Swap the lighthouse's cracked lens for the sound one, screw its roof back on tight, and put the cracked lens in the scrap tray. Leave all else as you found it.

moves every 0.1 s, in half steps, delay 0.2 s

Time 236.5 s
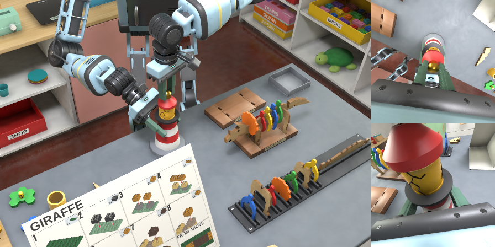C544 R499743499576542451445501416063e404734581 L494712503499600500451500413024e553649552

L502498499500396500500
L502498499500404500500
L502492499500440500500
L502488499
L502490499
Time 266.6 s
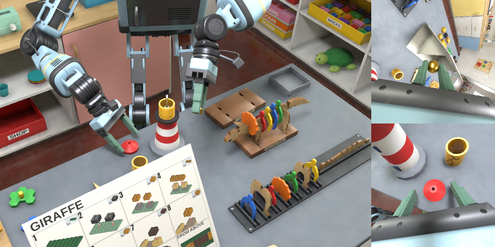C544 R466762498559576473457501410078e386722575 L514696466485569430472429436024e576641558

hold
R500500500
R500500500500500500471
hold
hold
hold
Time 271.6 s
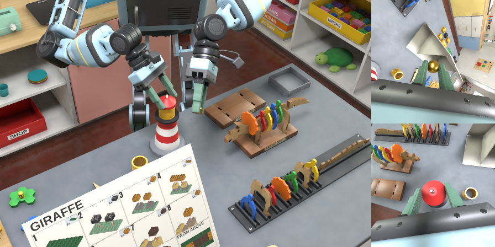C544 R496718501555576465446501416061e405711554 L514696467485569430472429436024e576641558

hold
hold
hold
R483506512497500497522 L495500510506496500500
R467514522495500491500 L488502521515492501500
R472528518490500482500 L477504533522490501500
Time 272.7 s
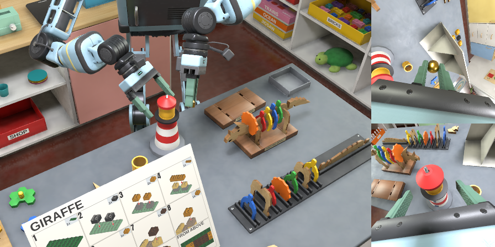C544 R491728504569558456446501416101e392723572 L508697477492584447481446418024e569639556

R523546486490500484500 L472504548532484500500
R530540481 L472504548530486500500
R531532481 L472504548530486500500
R526524485500500500460 L472502548532484500500
R514514491500500500460 L470502548532484500500e461504497
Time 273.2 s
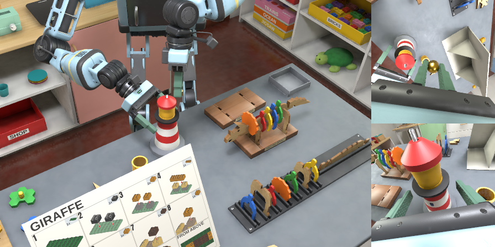C544 R496740501576543451446501416101e396729577 L500698490498596473494473404024e559639555

R503504497500500500460 L473502545527486499500e463502496
R500500500500500500470 L480500534521490499500
L485500524515492501500
L494502513509496501500
hold
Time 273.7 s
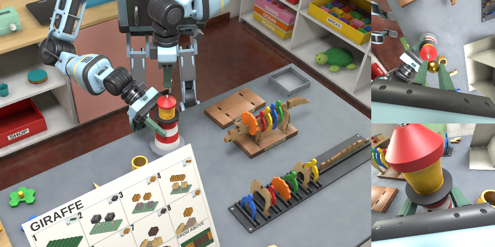C544 R498743499576543451446501416063e398730576 L493698502500600497506497400024e551640554

L500500500
hold
L500500500500498500500
L500504500500492500500
L502510499500486500500
L502516499500482500500
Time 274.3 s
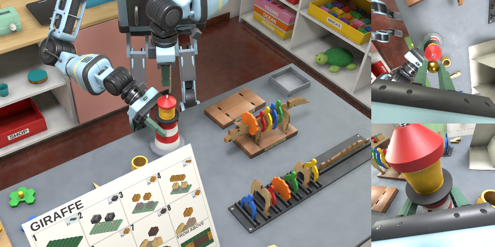C544 R498743500576543451446501416063e398730576 L493699503500600500508500400024e551641554

L503518501500480500500
L503516501501478502500
L502516499499478503500
L501522502498480501500
L501526502500482500500
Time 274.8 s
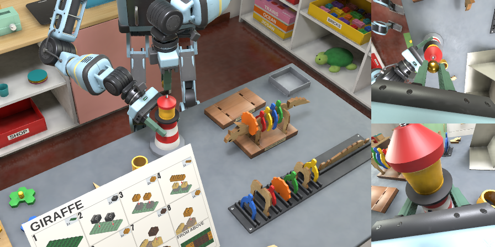C544 R498743500576543451446501416063e398730577 L493703503499600500526501404024e552642553

L500530500501488502500
L500532500
L500526500
L500516500
L501508502
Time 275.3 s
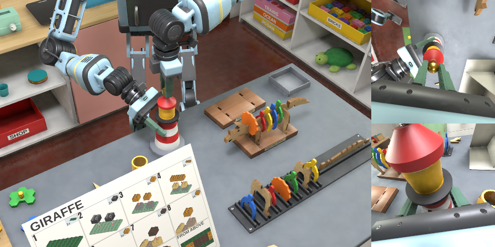C544 R498743500576543451446501416063e398730577 L493711503498600500537501407024e553646552

R500500500500500500500
hold
hold
L500502500500546500500
L500502500500592500500
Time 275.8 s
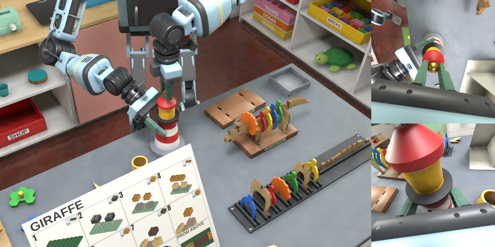C544 R498743500576543451446501416063e398730577 L493712503498600500537501407024e553646552

L500502500498608501500
L500502500498610501500
L500502500497612499500
L500502500497610499500
L500502500498610501500
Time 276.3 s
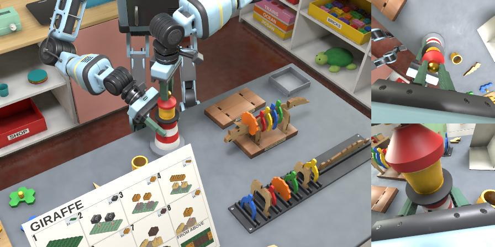C544 R498743500576543451446501416063e398730577 L493712503498600500445499416024e554650552

L500502500498610501500
L500502500498612501500
L500502500498612501500
L497502499500610500500
L498502501500610500500e500504500
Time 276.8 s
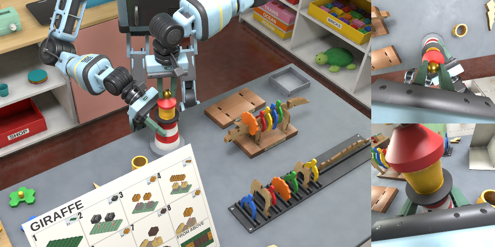C544 R498743500576543451446501416063e398730577 L493712503498600500400498504024e554653551

L498502501498610501500
L498502501498610501500
L498502501500610500500
L498502501500610500500
L498502501500610500500
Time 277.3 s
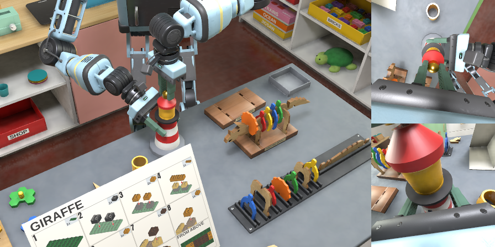C544 R498743500576543451446501416063e398730577 L494712503498600500453499588024e555654551

L498502501500610500500
L498502501498610501500
L498502501498610501500
L498502501500612500500
L498502501500610500500
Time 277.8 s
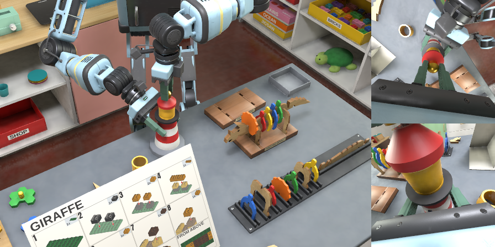C544 R498743500576543451446501416063e398730577 L494712503498600500552501586024e555657551

L498502501498610501500
L498502501498610501500
L498502501500610500500e501500502
L498502501500610500500
L498502501500610500500
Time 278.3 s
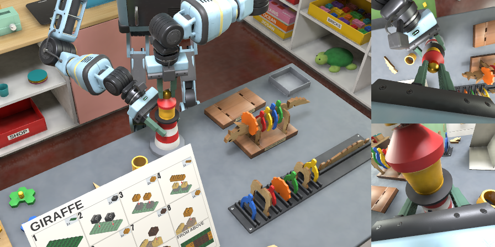C544 R498743500576543451446501416063e398730577 L494712503498600500600502499024e555658551

L498502501500602500510
L498502501500564500500
L498502501500524500500
hold
L500500500500492500500
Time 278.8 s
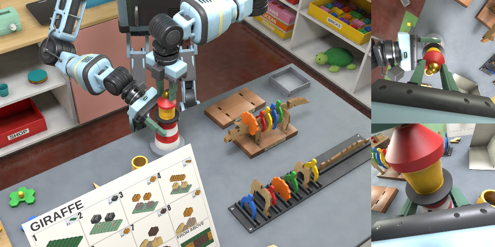C544 R498743500576543451446501416063e398730577 L493713503499600500576501435034e555659551

L500500500500452500500
L500500500500410500500
L500500500500392500500
L500500500501390502500
L500500500501390502500e503488501
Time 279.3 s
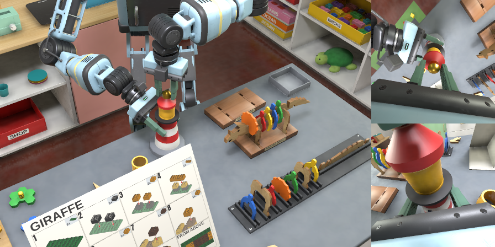C544 R498743500576543451446501416063e398730577 L493713503499600500599501484034e555658551

L502500499500388500500
L502498499500388500500
L500500500502388499500
L500500500502390499500
L500500500500390500500
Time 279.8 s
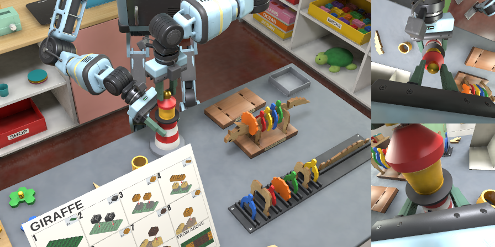C544 R498743500576543451446501416063e398730577 L493713503498600500563501578034e555656551

L500500500500388500500
L500500500500388500500
L500500500500390500500
L500500500500390500500
L500500500501388502500e497488499
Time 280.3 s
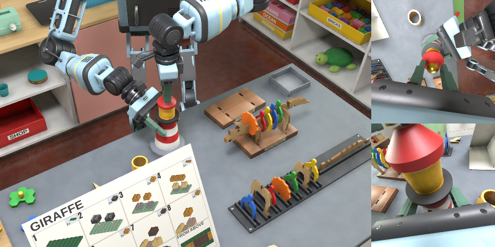C544 R498743500576543451446501416063e398730577 L493713503498600500465499594034e555655551

L500500500501388502500
L500500500500388500500
L499500498502390499500
L499500498502390499500
L500500500500390500500
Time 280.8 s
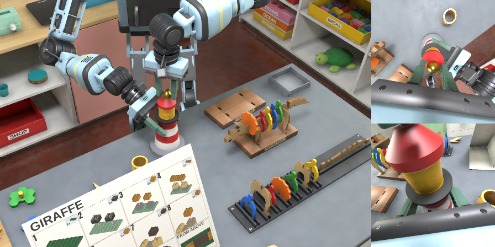C544 R498743500576543451446501416063e398730577 L493713503498600500401498516034e554653551

L501500502500390500500
L502500499500388500500e499486503
L502500499502388499500
L500500500503390501500
L500500500500388500500
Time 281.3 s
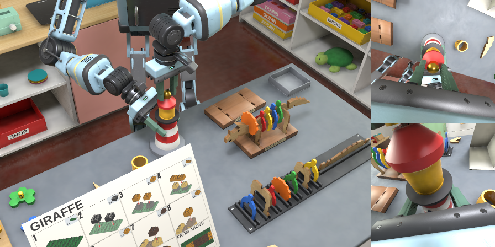C544 R498743500576543451446501416063e398730577 L493713503498600500437499422034e554650552

L500498500500396500500
L500500500500436500500
hold
hold
L500500500500500500500
